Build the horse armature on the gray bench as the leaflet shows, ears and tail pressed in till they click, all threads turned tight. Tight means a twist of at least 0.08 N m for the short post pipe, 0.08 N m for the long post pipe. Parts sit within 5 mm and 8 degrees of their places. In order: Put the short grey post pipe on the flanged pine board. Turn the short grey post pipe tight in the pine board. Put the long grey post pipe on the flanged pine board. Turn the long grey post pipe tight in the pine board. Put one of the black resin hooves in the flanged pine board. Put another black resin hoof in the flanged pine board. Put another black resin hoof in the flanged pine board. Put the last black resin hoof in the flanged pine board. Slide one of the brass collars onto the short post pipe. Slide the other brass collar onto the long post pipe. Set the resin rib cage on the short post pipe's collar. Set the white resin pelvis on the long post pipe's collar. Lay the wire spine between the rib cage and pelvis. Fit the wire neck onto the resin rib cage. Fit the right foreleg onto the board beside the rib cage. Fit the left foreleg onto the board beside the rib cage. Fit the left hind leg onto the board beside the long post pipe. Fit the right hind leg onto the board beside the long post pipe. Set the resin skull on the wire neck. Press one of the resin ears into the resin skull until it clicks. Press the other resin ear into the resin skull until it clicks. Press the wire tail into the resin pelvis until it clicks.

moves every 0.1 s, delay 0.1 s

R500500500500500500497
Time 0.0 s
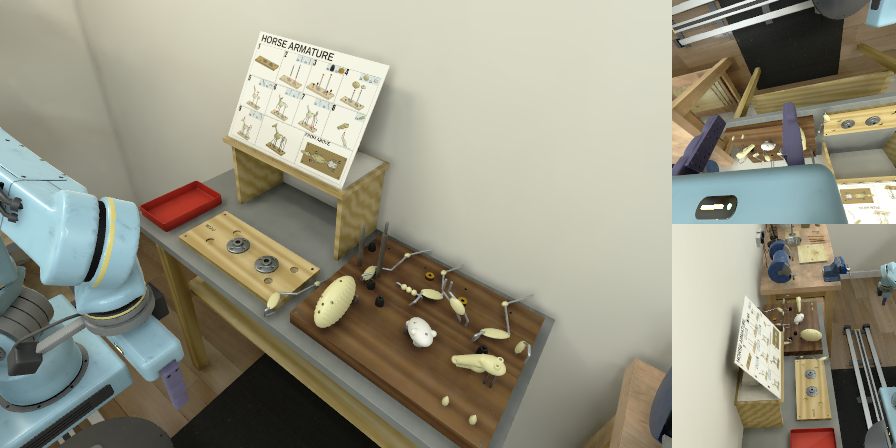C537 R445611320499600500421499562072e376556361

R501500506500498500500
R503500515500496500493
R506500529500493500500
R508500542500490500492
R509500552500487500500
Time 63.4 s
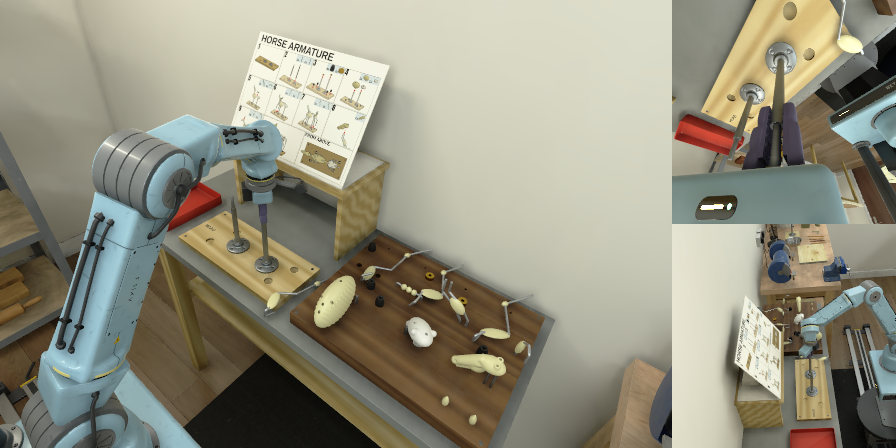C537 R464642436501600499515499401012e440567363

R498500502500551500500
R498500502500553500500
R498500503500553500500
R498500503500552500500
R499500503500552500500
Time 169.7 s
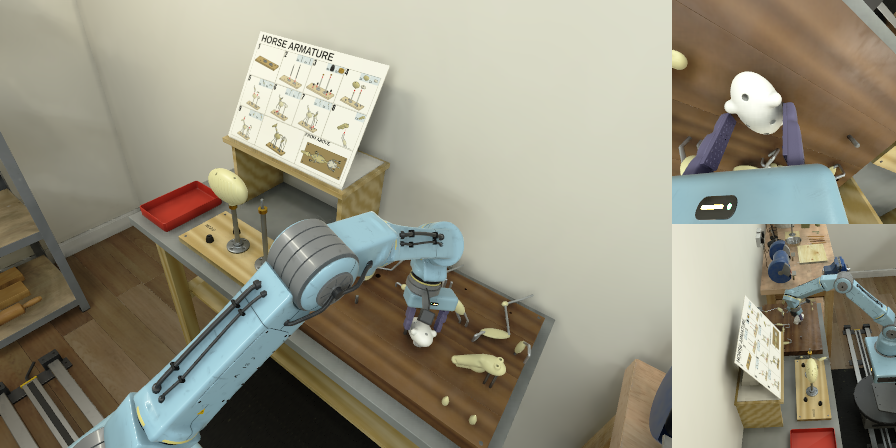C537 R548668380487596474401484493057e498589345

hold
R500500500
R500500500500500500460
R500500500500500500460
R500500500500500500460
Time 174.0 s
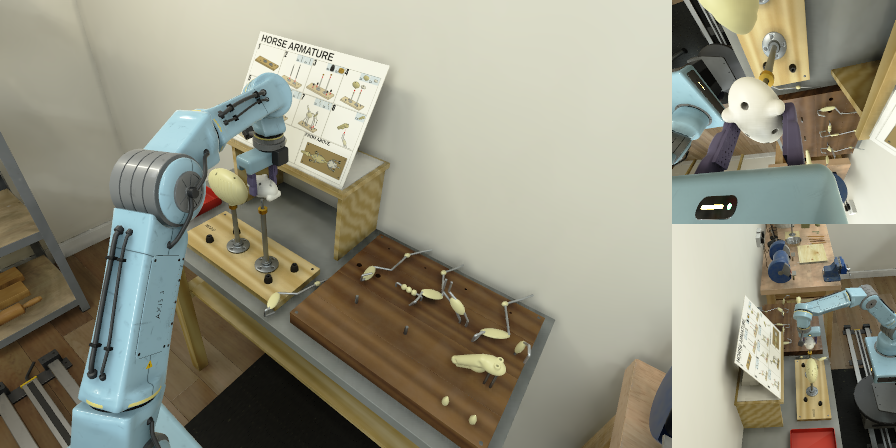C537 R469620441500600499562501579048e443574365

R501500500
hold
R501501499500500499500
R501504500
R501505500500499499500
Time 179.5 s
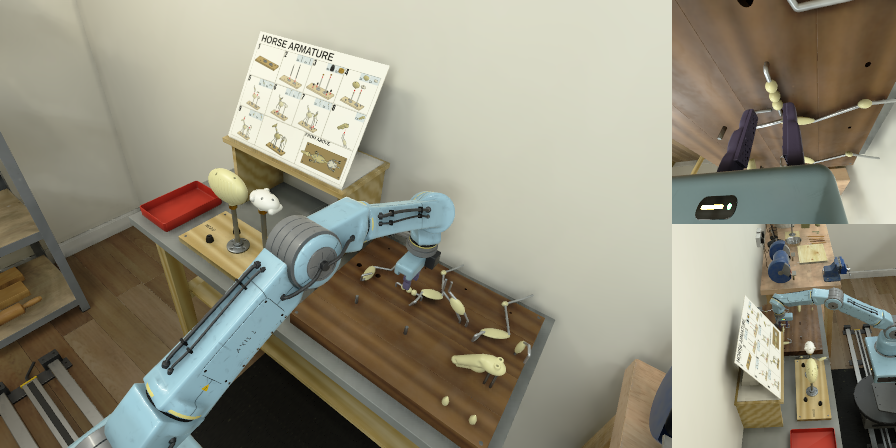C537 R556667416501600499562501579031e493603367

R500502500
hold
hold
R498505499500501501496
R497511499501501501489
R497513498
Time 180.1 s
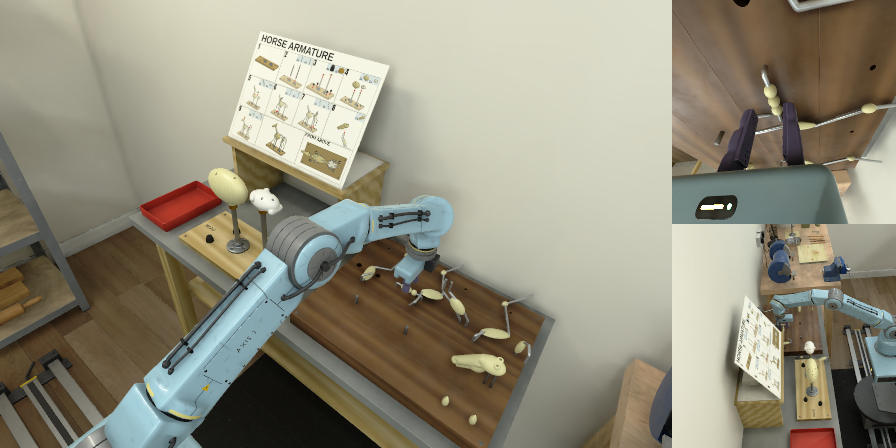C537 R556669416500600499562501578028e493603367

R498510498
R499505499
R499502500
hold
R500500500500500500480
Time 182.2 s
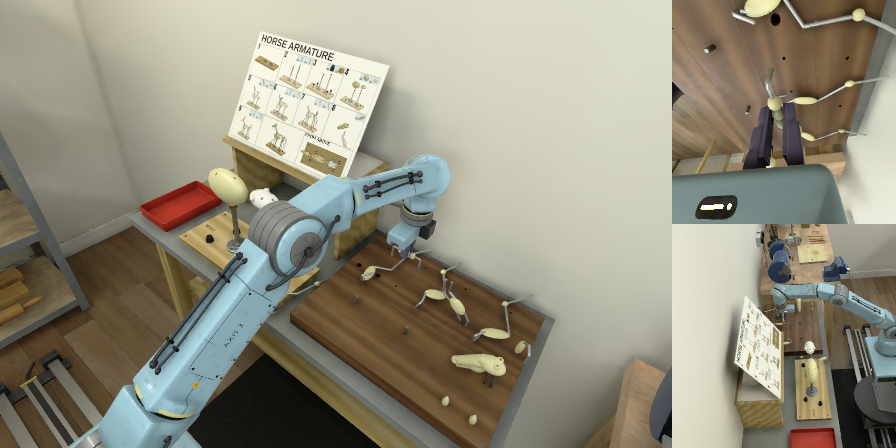C537 R547639418500600499563500578012e485593365

R477448508
R473450510
R468457512499499499500
R463466514
R455475518
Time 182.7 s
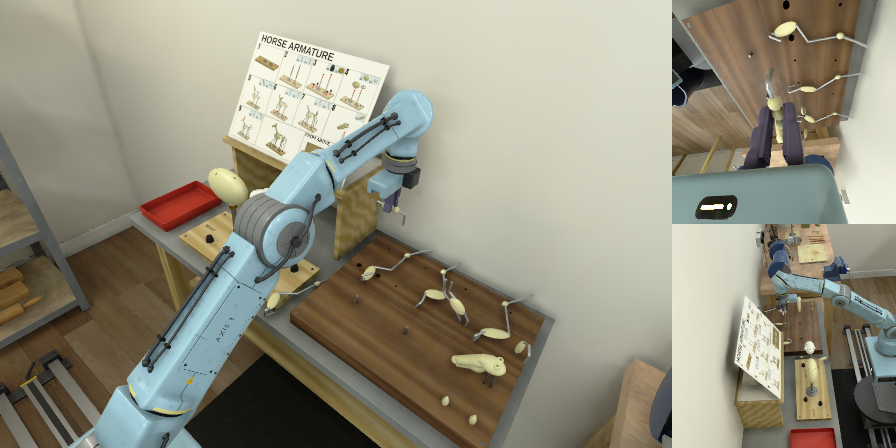C537 R534615421501600498563501578012e481591367

R450484519
R447492519499500499500
R446497519
R446500520
R445500520500500499500
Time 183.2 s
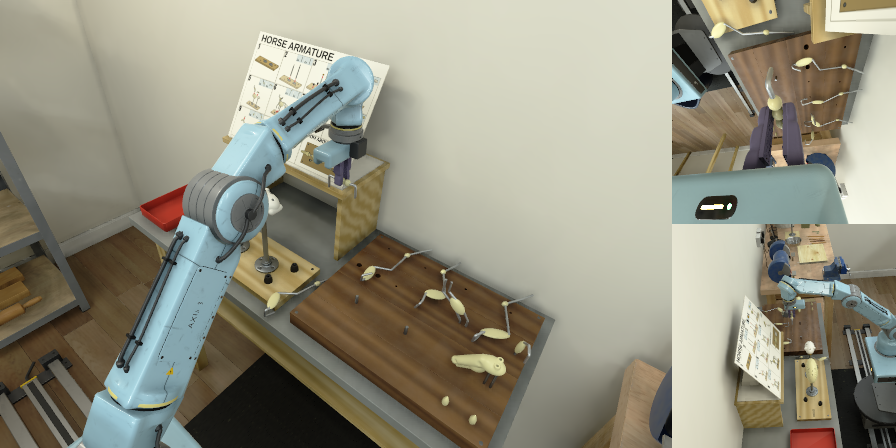C537 R504607431503600497562501578012e459580368

R445500520499500499500
R445500520
R445500521
R446500519500500499500
R449500518
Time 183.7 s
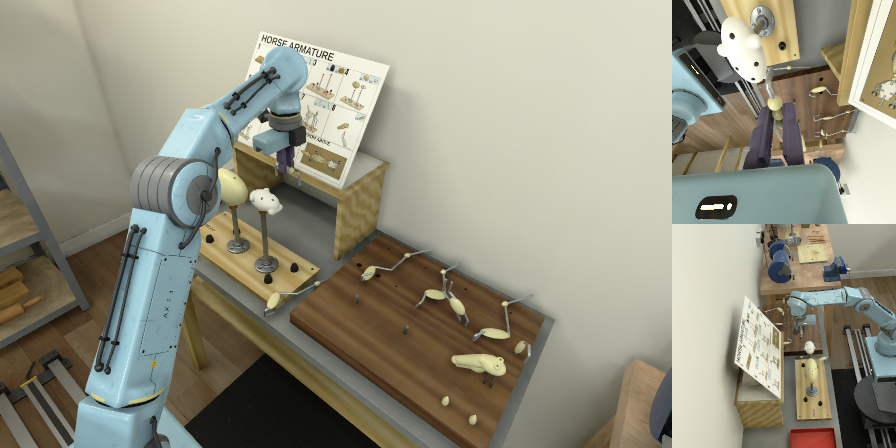C537 R473607441504600496562500578012e443578370

R454501517
R466504513499500500500
R477507509
R487512505
R494514502
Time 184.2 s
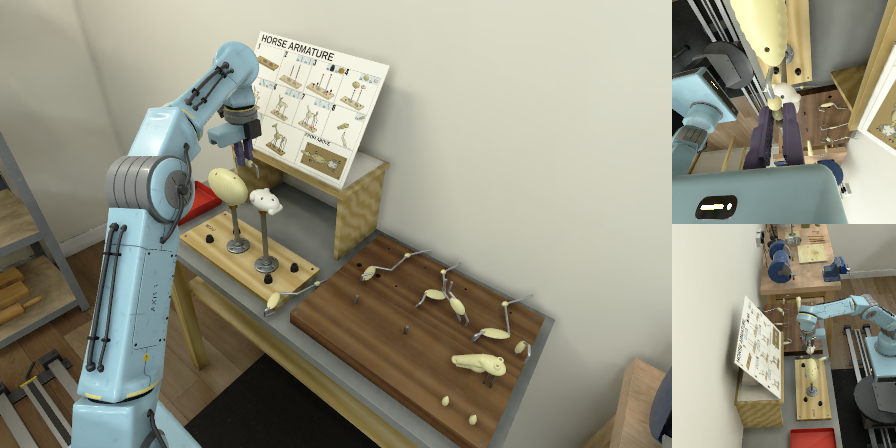C537 R455609447506600495562500578012e436580373

R498509501
hold
hold
hold
hold
R501502500500499500500
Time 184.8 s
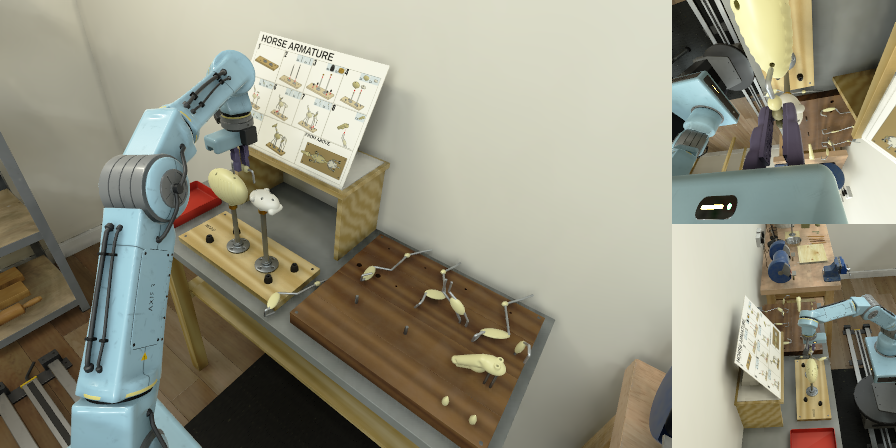C537 R453613448505600495562500578012e434580373

R501504500
R501505500499500501500
R500505500
R500506500
R500505499
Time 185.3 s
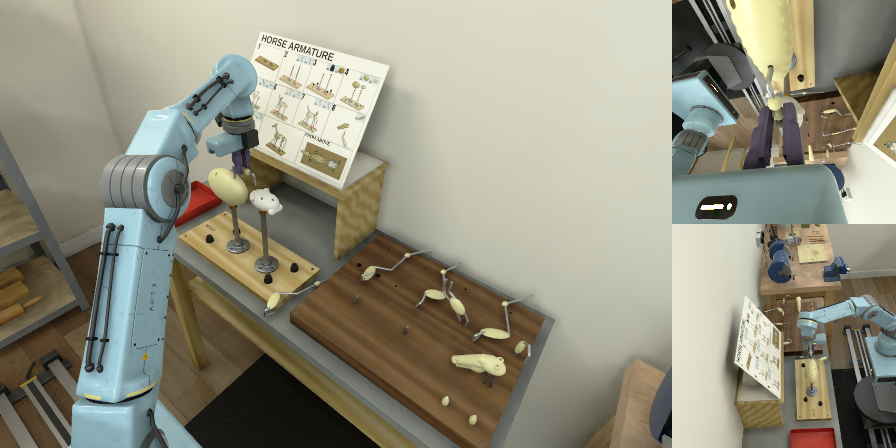C537 R453615448505600494562502579012e434580373

R501504499
R501505499
R501504499501500501500
R501504499
R501504499502500502500
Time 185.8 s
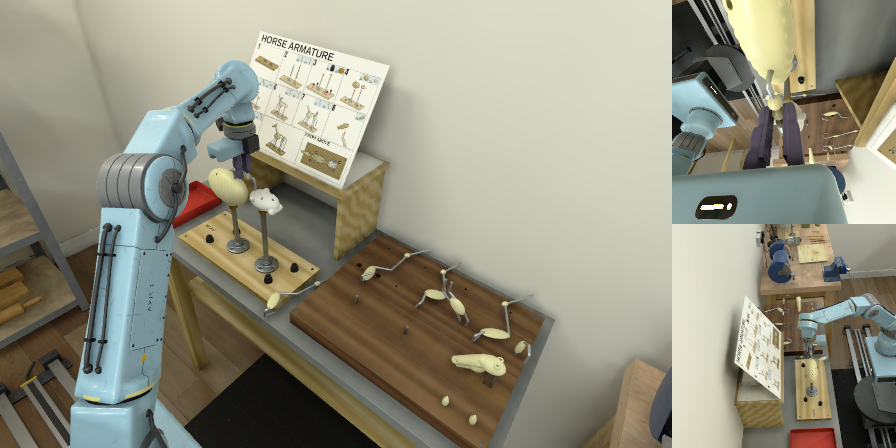C537 R454618447503600495562501579012e434579371

R501505500502500502500
R501504499502500502500
R500505500
R501505499501500501500
R501505500501500502500
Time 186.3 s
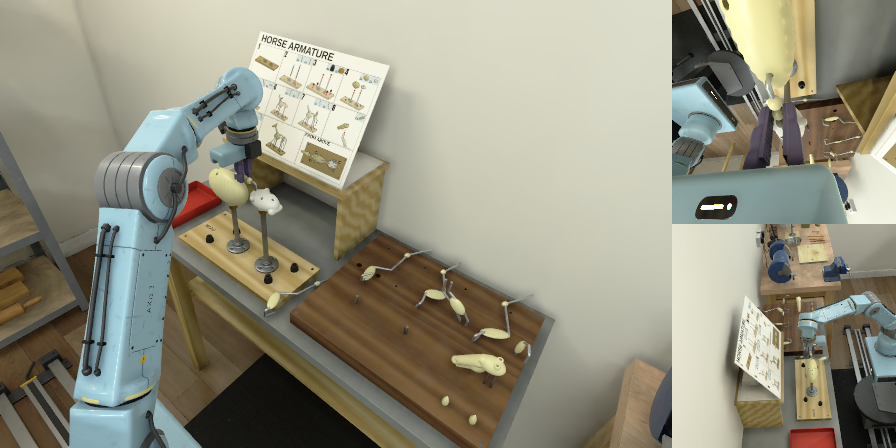C537 R454620447501600498562501579012e435577370

hold
hold
R500501500500500500514
hold
hold
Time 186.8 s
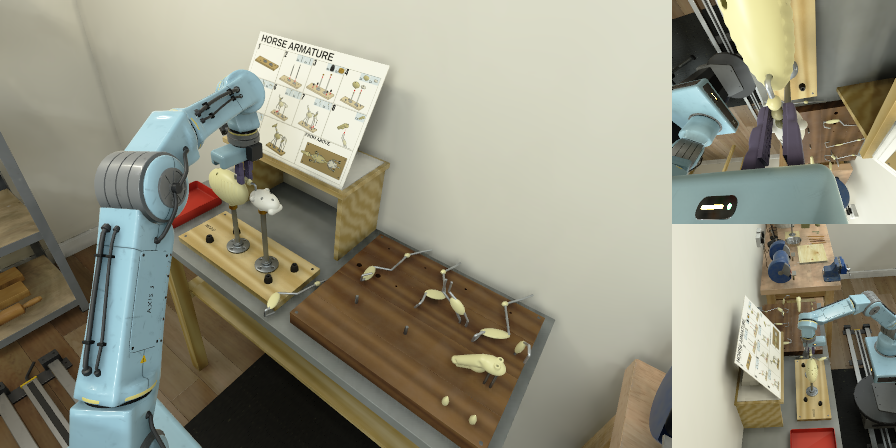C537 R454621447499600499562502579022e436577369

hold
R500499500
R501495501
R503490502
R504484501
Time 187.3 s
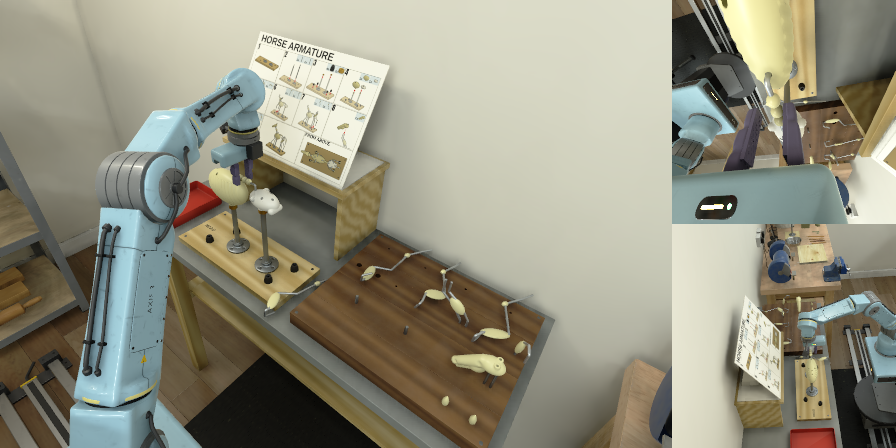C537 R455619447499600499562501579026e436577370

R506480499
R513484496501500501500
R523492492502500502503
R537497486502500502500
R548499482503500503500
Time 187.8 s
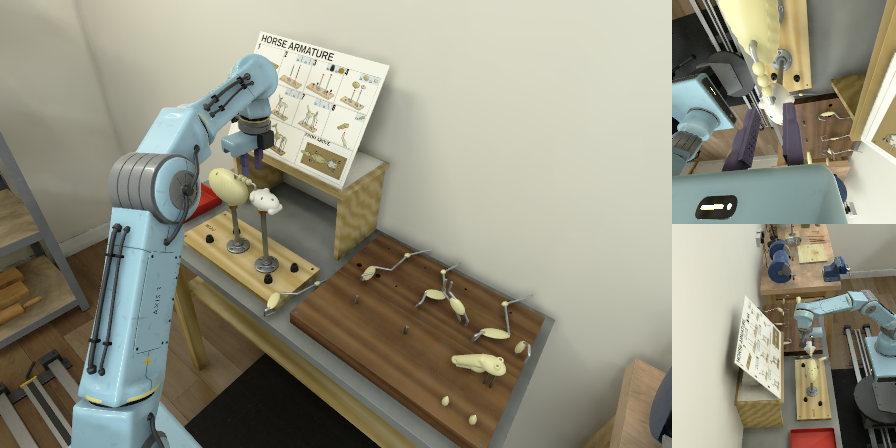C537 R462612445497600501561501579029e440577369

R555501480503500504500
R557500479503500504500
R555500480503500503500
R551500481503500503503
R539500485503500502500
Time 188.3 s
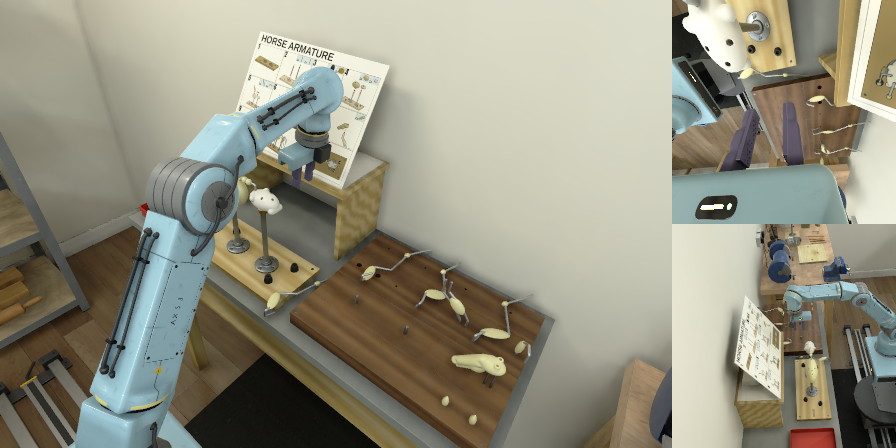C537 R495612435489599507561501579029e458577364

R526500490502500501500
R513500495
hold
hold
hold
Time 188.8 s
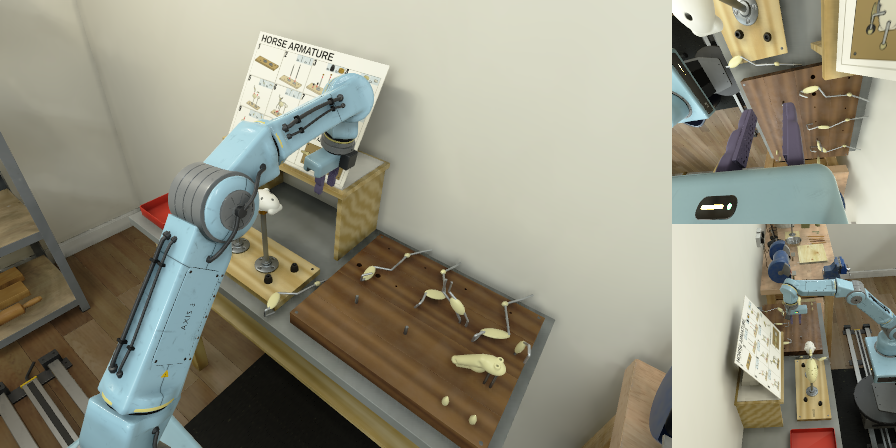C537 R502612432488599508561501579032e462578363

hold
B500496500
B500484500
B500469500
B500456500
B500449500
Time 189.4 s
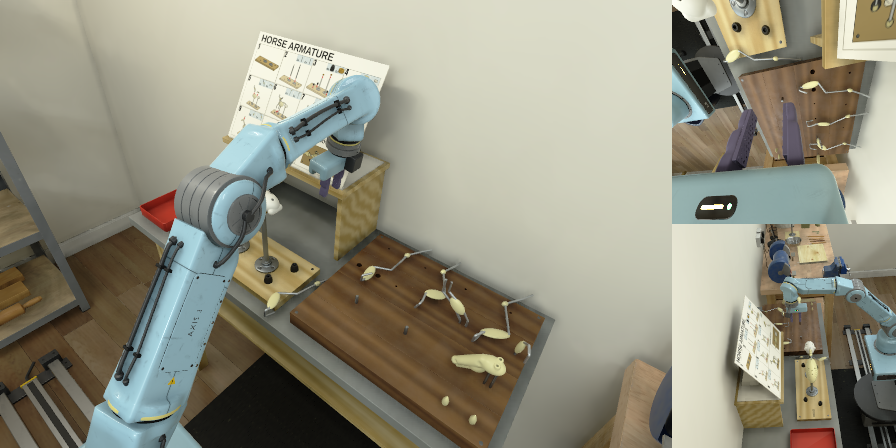C537 R507612428488599508561501579032e467578359

B500451500
B500459500
B500473500
B500489500
hold
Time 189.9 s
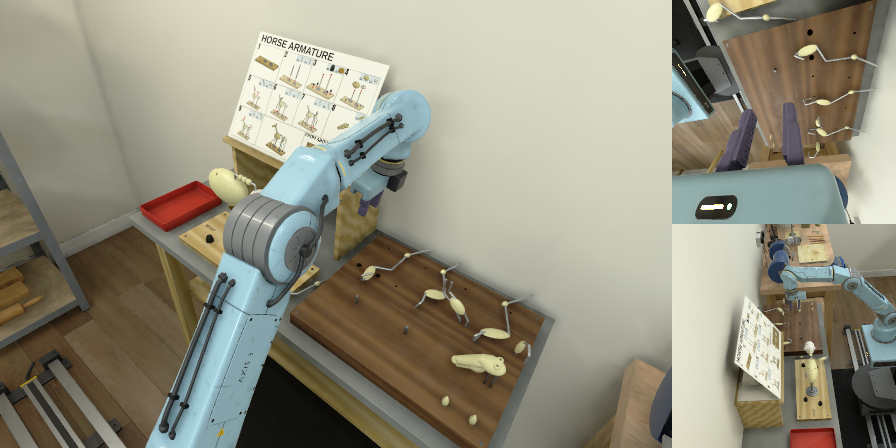C537 R526612413488599508561501579032e486578344

hold
hold
hold
hold
R507505497
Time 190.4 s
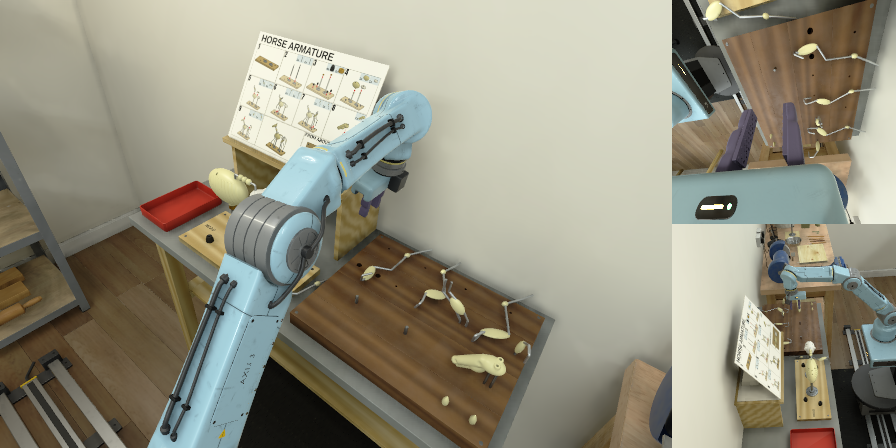C537 R525612414488599508561501579032e485578345

R516512494501500501500
R528520490502500502500
R537527487502500503500
R542531485503500503500
R545533483503500503500
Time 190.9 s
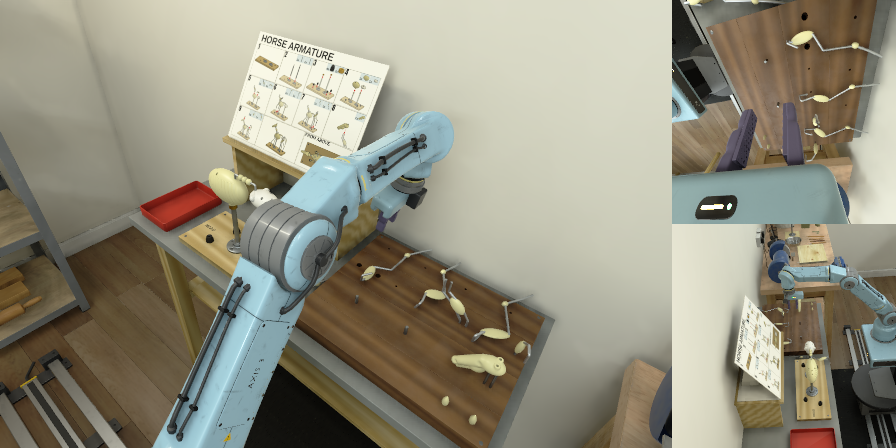C537 R539622409485598511561501579032e495581344

R546532482503501503500
R546534483503501503500
R546534483503500503500
R546533483503500503500
R544532483502500503500
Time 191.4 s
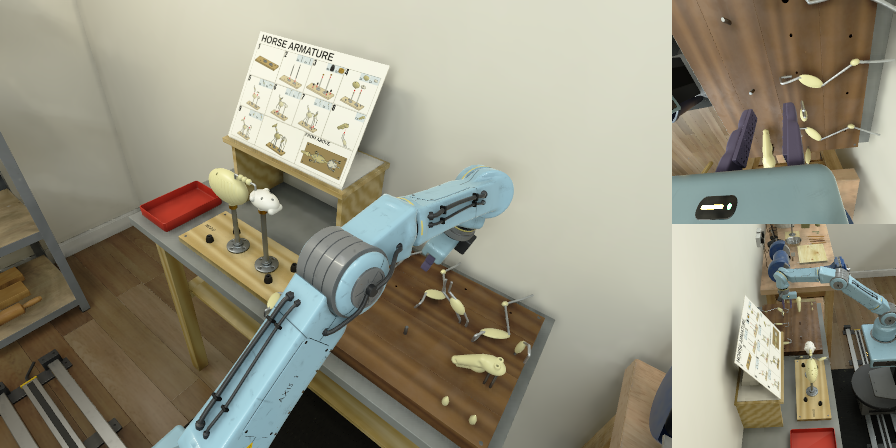C537 R564640401479596516562501579032e514594343

R540531485502500503500
R530528489502500502500
R520524493502500501500
R508520499
R502519502
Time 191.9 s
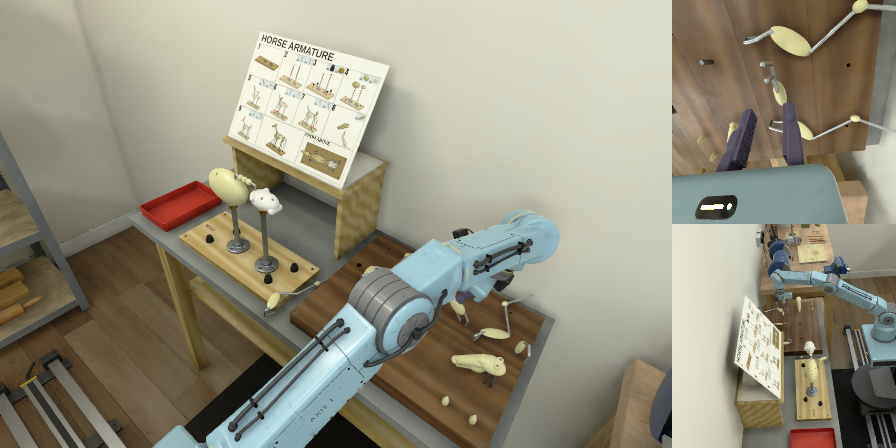C537 R581654396475595519561501579032e526607341

R499512502
hold
hold
R500500500
hold
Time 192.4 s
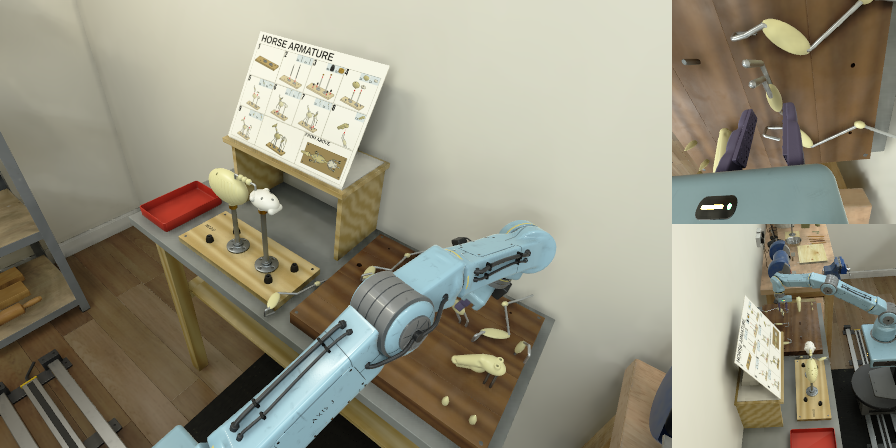C537 R581659397475595519561501579032e526608342

hold
R498508501
R496516502500501501490
R494518502
R495514500499500500500
R496507500
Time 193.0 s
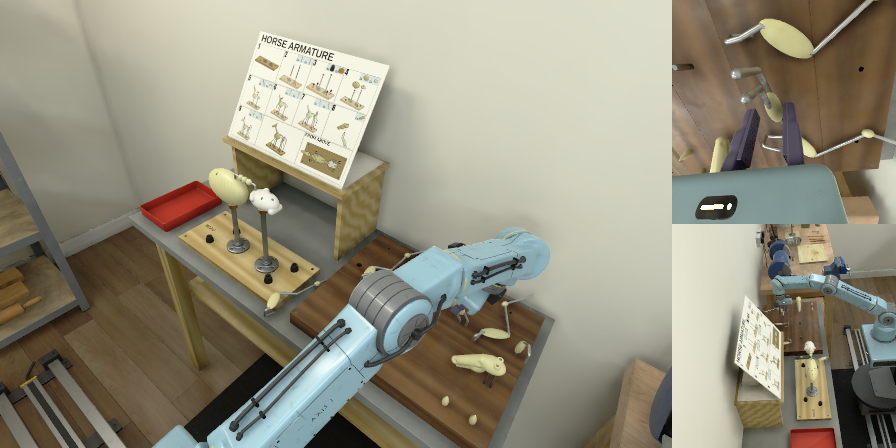C537 R579666397474595519562501578022e525608343

hold
hold
R501500500500500500478
hold
hold
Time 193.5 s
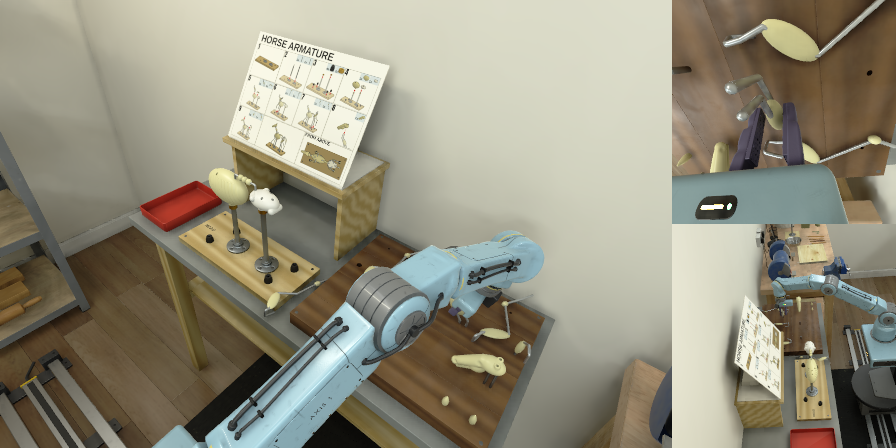C537 R579667397474595518562502579016e525608343

hold
R500500500
hold
hold
hold
R500491500
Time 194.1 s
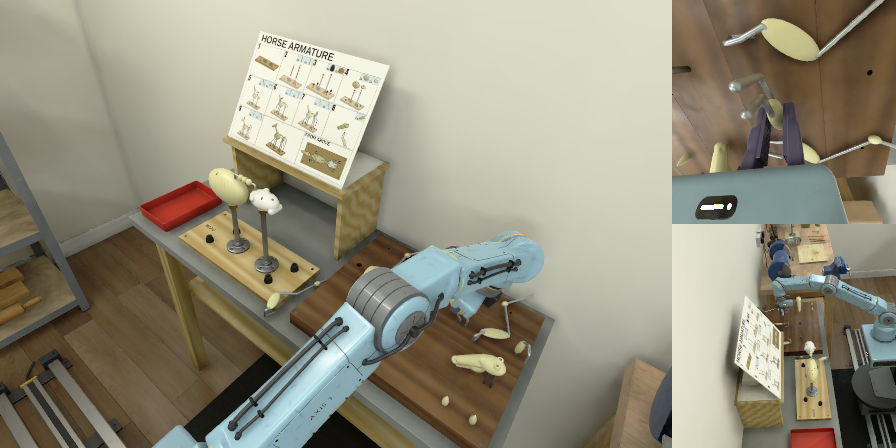C537 R579667397474595518562502579014e525608343

R500482500
R500475500
R499474500
R495476502
R490479504
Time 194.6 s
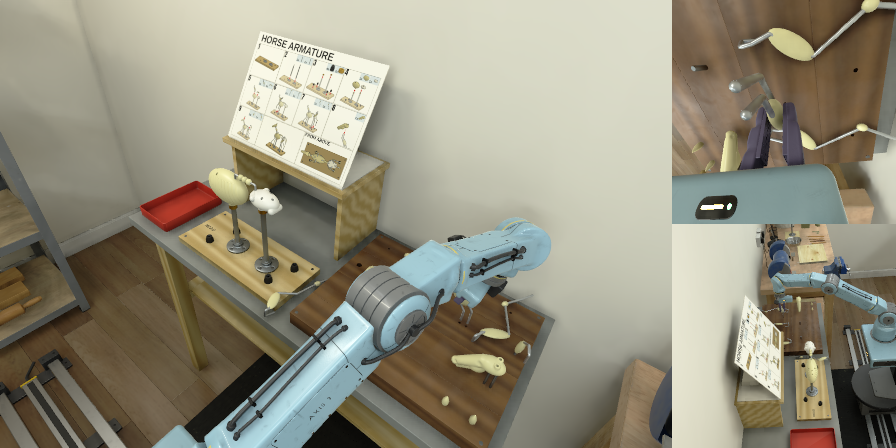C537 R578656397474595518562501578014e524605342

R479481508
R469480510
R459476514
R454474516
R452473517
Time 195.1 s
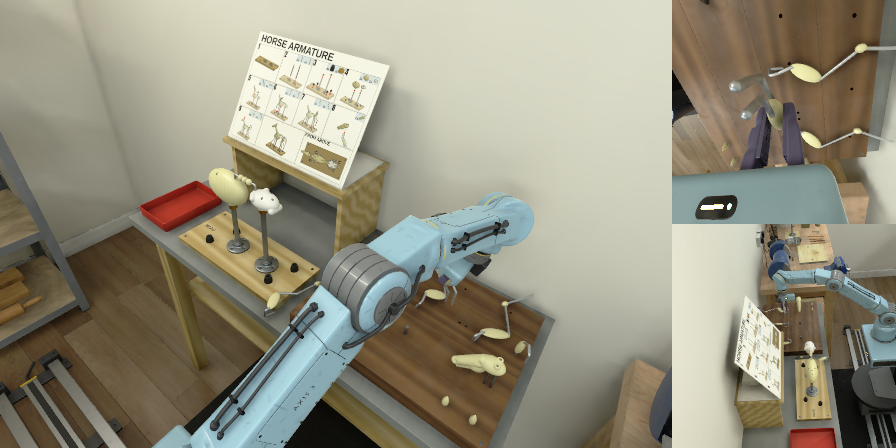C537 R562644402475595519562501579014e510590342

R453474516501500501500
R455475516
R460477514
R469483511
R479488507
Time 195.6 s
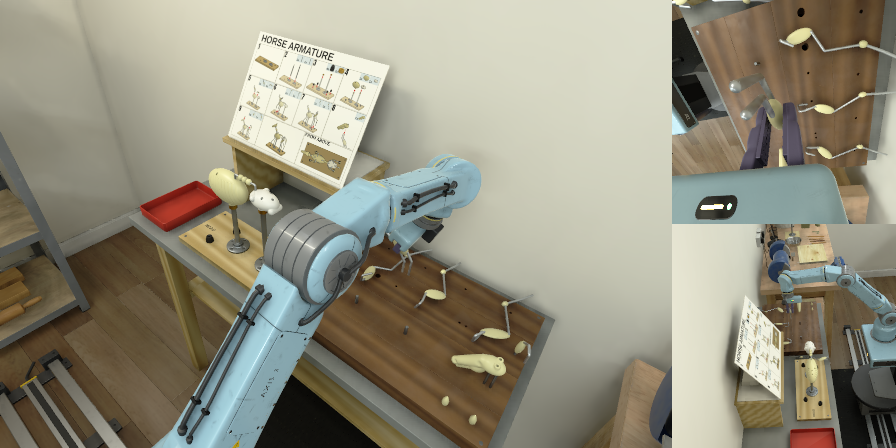C537 R538631409474595519562501578014e495579341

R490495504
hold
hold
hold
B500503500
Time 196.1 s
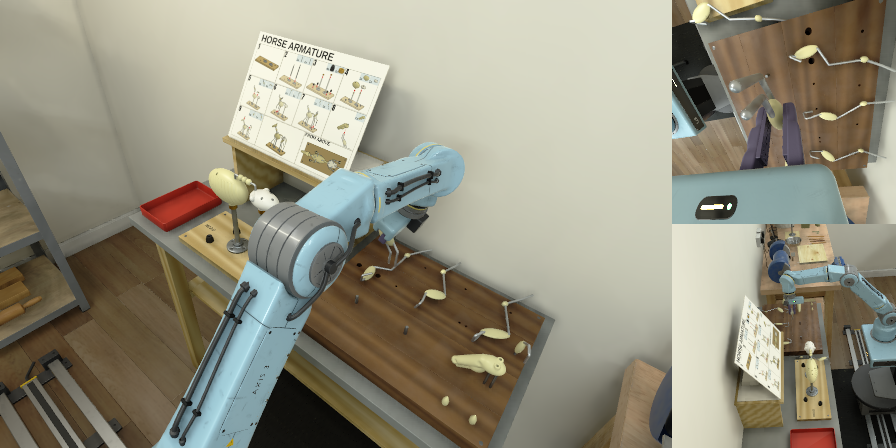C537 R534629410474595519562501579014e493578341

B500512500
B500523500
B500535500
B500545500
B500552500
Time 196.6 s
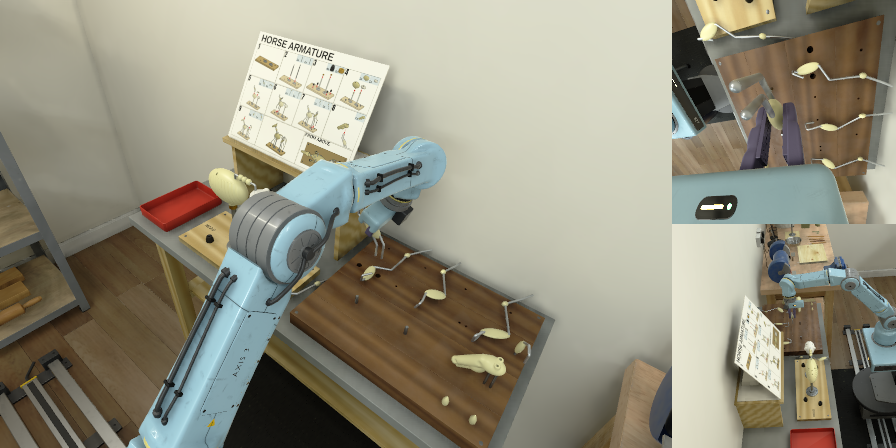C537 R523629419474595519562501579014e482578350

R500499500 B500557500
B500562499
B500563499
B499559500
B499555500
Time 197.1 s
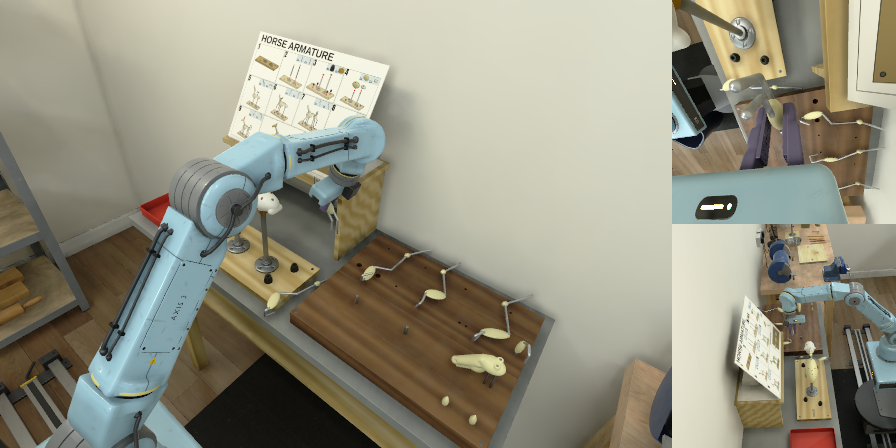C537 R498629439474595519562501578014e456578370

B500549500
B500540500
B500529500
B500517500
B500507500
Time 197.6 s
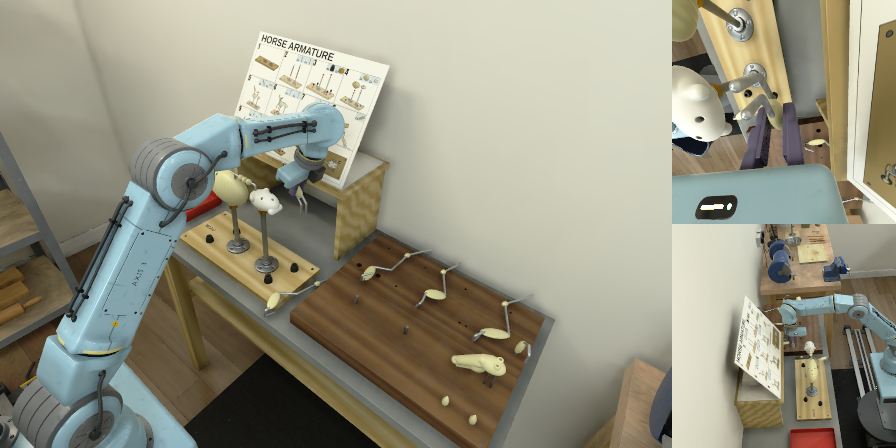C537 R482629452474595519562501578014e441578382

hold
hold
hold
hold
hold
R494494502
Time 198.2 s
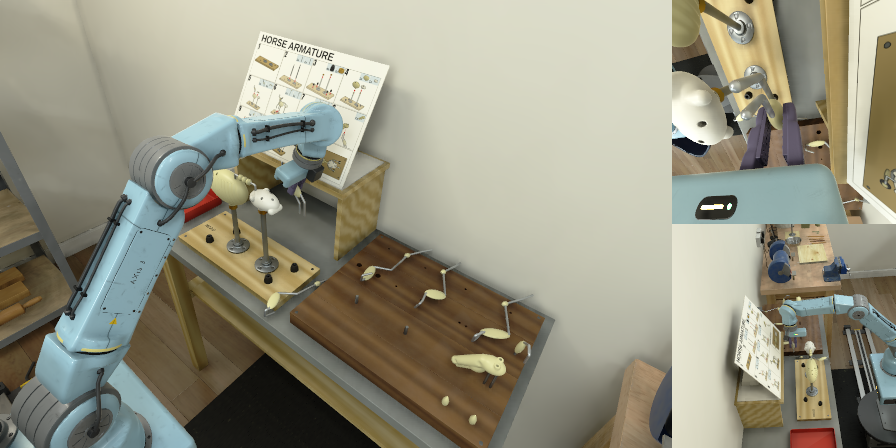C537 R482629452474595519562501578014e441578382

R487486504
R478475508
R471468511
R465462512
R462460513
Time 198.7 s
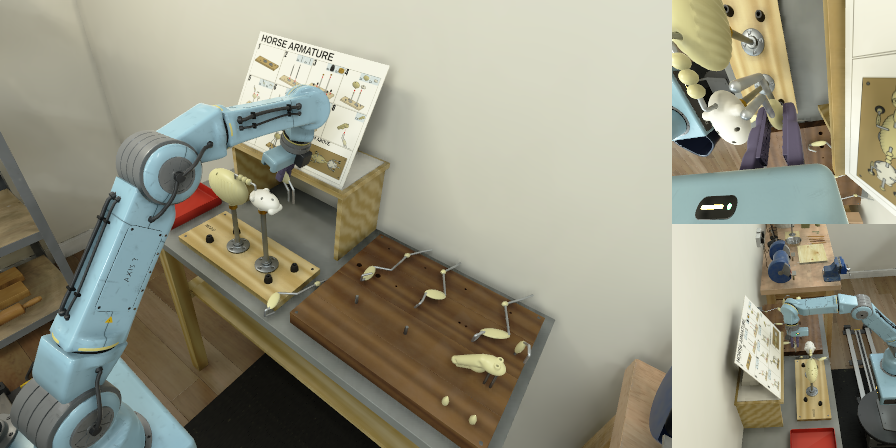C537 R471617455474595519562501578014e434575381

R459463514501500500500
R456469515
R451476517
R449485519
R450493518501500501500
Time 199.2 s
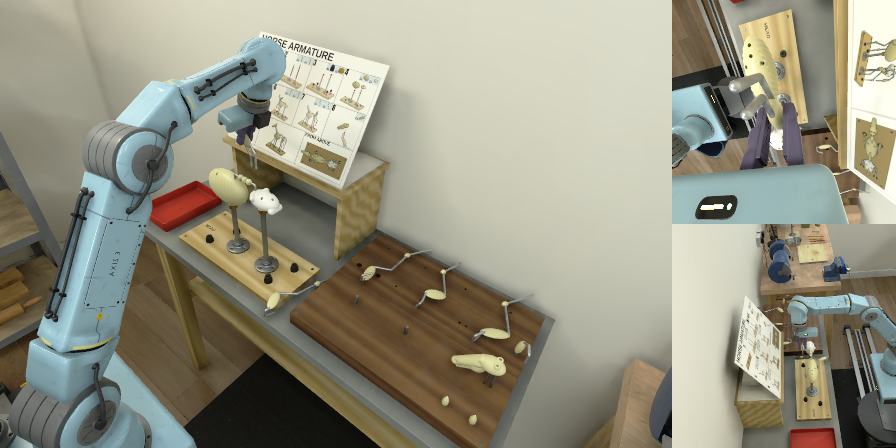C537 R450601461474595520562500578014e425572382

R456498515
R466503511
R477507508
R488511504
R495514502
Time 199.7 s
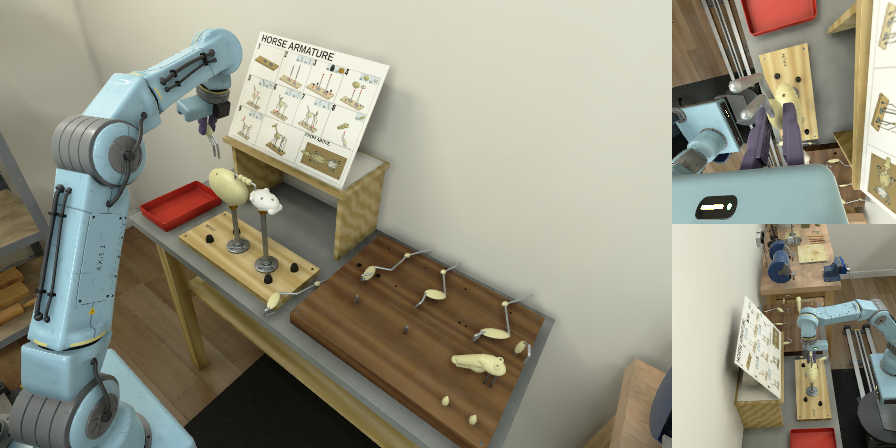C537 R428601468474594521562500578014e416571383

R498510501
hold
hold
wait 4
R501500499
hold
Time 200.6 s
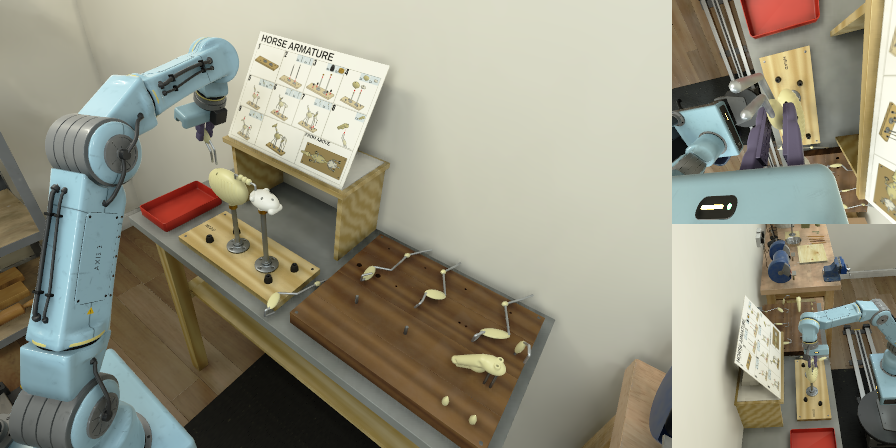C537 R427605468474594521562500578014e414570382

R500500500
hold
hold
R500502500500500499500
R500504500500500498500
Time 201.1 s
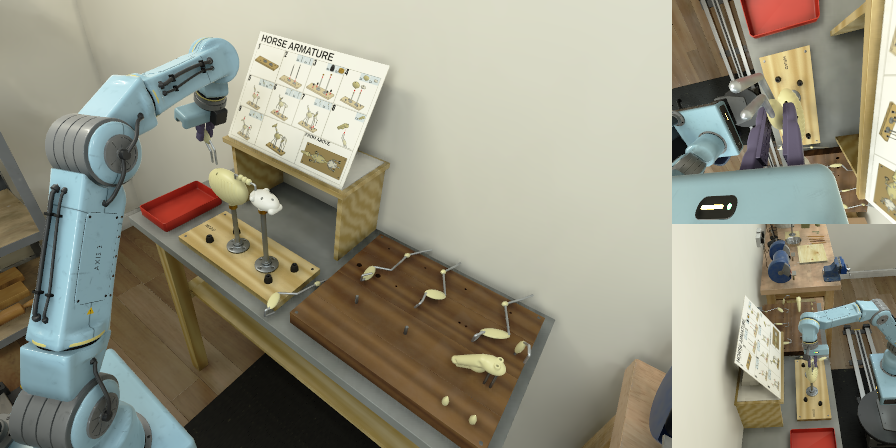C537 R427605468474594521562500578014e414570382

R500505500
R500505500499501499500
R500506500
R499506501
R500505500
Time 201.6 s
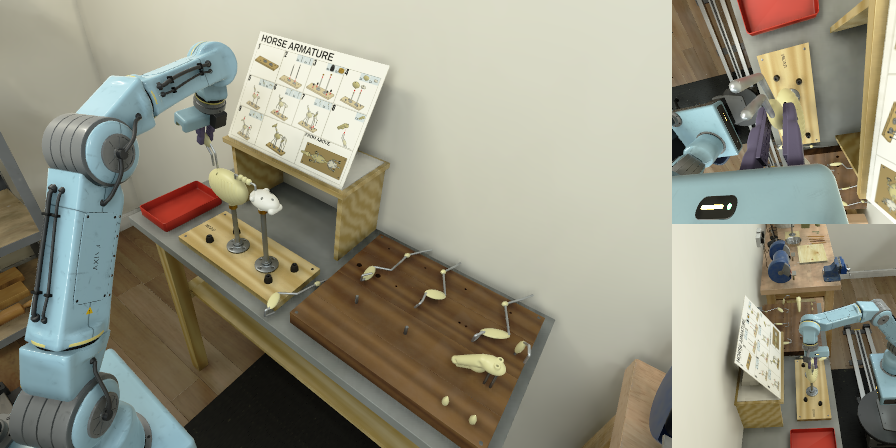C537 R427608468476595521563499578014e413570382

R500505500
R500506500
R500506500
R500505500
R500505500
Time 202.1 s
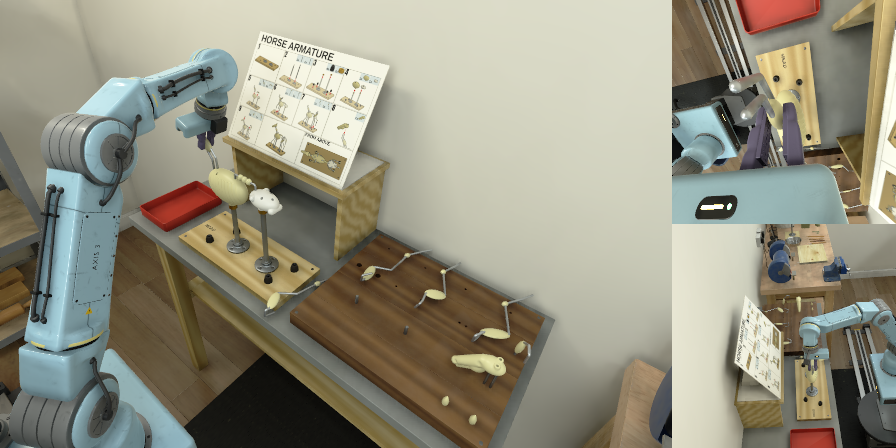C537 R427611468476595521563499578014e413570381

R500506500
R500506500
R500505500
R500504500
R500503499
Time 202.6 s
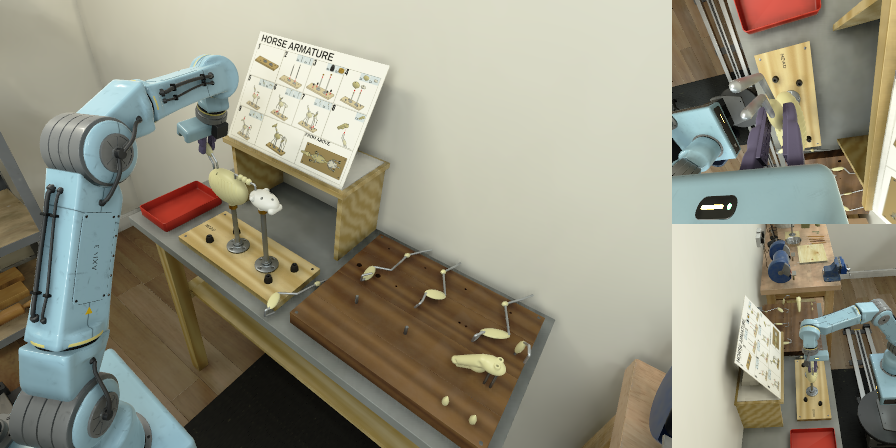C537 R427614468476595521563499578014e413570381

hold
hold
R501500500
hold
hold
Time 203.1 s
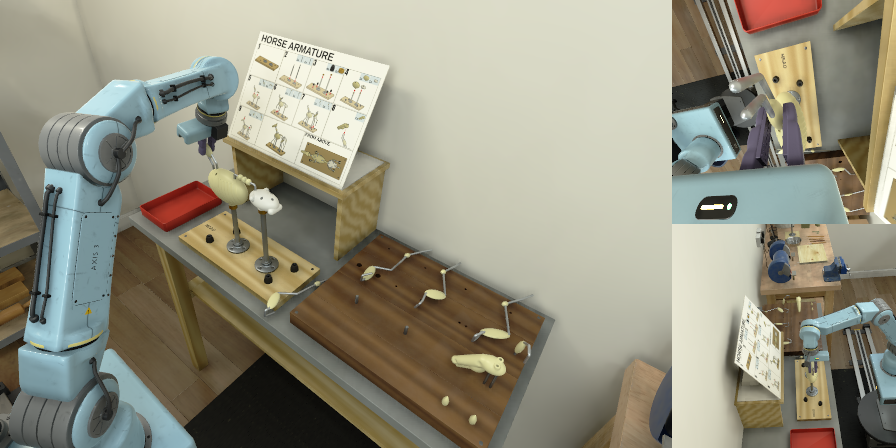C537 R427614468476595521563499578014e413569381

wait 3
R500500500500500500516
hold
hold
R500500500
hold
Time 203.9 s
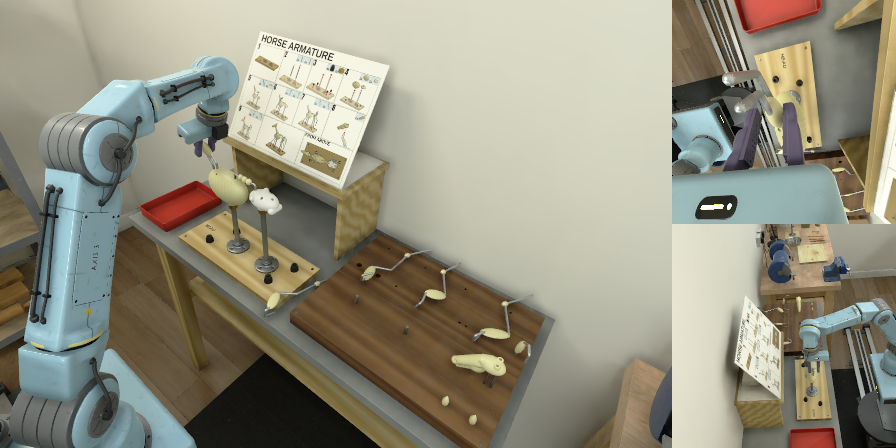C537 R427614468476595521563499578030e413569381

hold
R501499500
R503495501
R505489500
R506481497
R506477494500499499500
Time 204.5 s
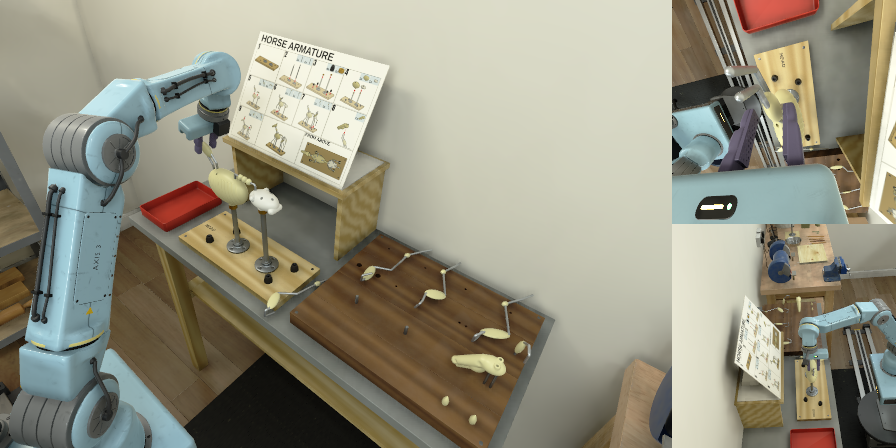C537 R428611468476595521563499578030e414570382

R503480493500498497500
R497486493500495493497
R490492491500491488500
R485496489500487483494
R482499487499484480500
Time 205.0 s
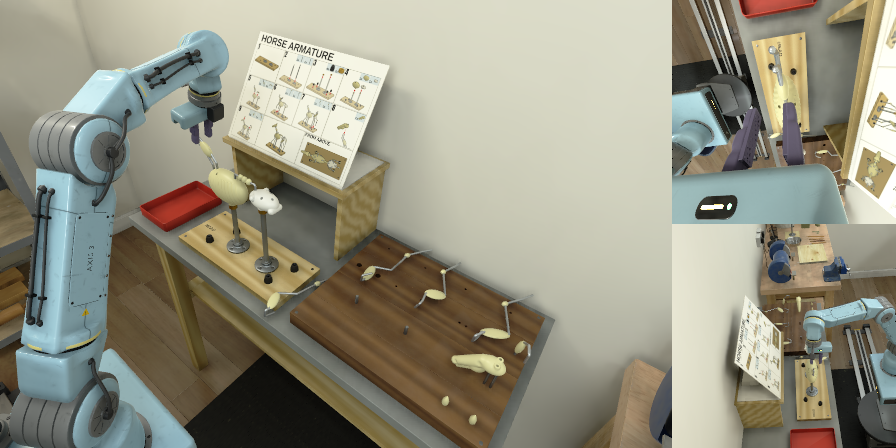C537 R426602463490598519551488585023e410566376

R480500487499483478500
R479500487499483478497
R481500488499485480496
R485500491500488483500
R490499494500491489500
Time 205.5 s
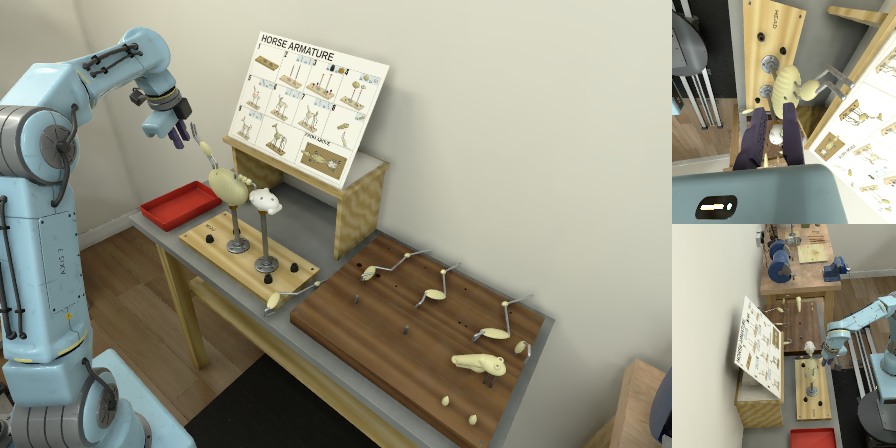C537 R417603456521595522517475595019e400561365

R495499497
hold
hold
hold
R500500500500500499500
hold
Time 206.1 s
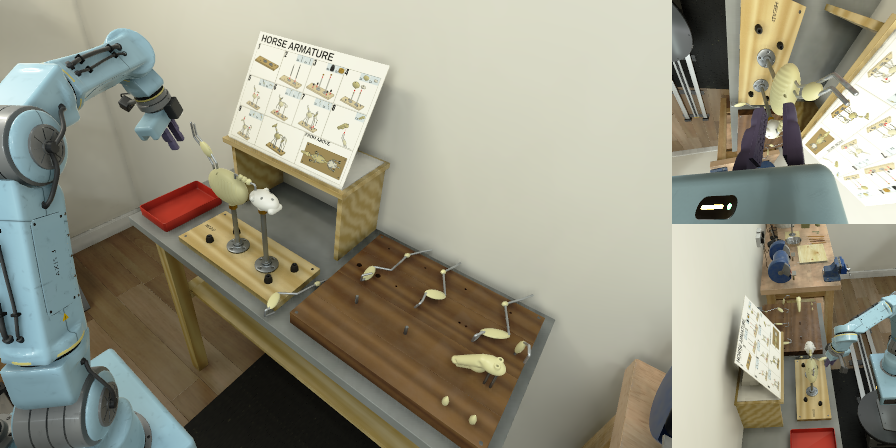C537 R416602455524594522512474596019e400560363

R500500500500500500500 B500495500
B500486500
B500475500
B500465500
B500456500
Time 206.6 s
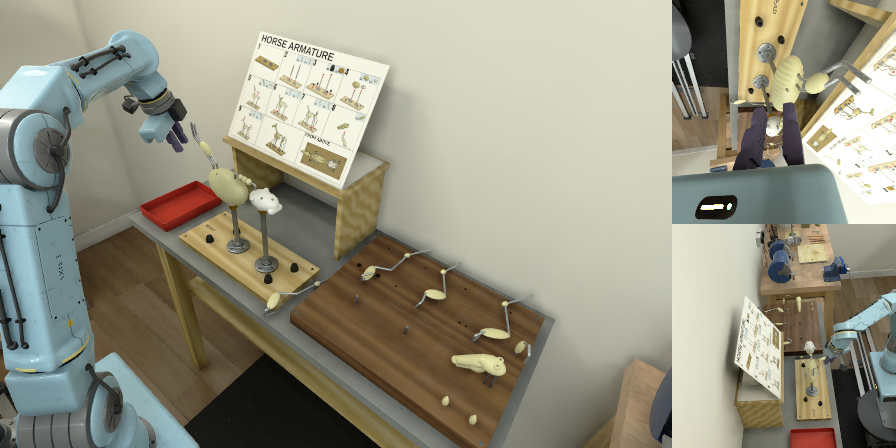C537 R422602451525594522512474596019e407560357

B500449500
R500500500 B501442500
B501437500
B500436500
B500435500
